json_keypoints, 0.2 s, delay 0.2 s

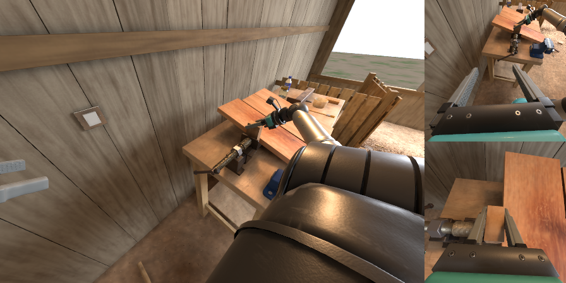R 339 -639 171, 79 -1 -62, -1 -100 1, 34. L 371 36 392, 20 -83 -51, -96 -28 8, 80. Camera 68 -62 569, 52 -56 -64, -73 -68 0
{"right": {"points": [244.1, -638.4, 245.4, 338.7, -612.6, 171.3, 338.3, -666.3, 171.6]}, "left": {"points": [346.3, 136.0, 453.0, 322.8, 21.8, 395.4, 418.5, 49.8, 387.7]}}

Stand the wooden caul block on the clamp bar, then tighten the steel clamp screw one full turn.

{"right": {"points": [244.2, -638.1, 245.6, 338.8, -599.5, 171.2, 338.2, -679.2, 171.7]}, "left": {"points": [348.6, 134.8, 443.0, 339.9, 21.8, 391.9, 400.8, 41.1, 380.2]}}
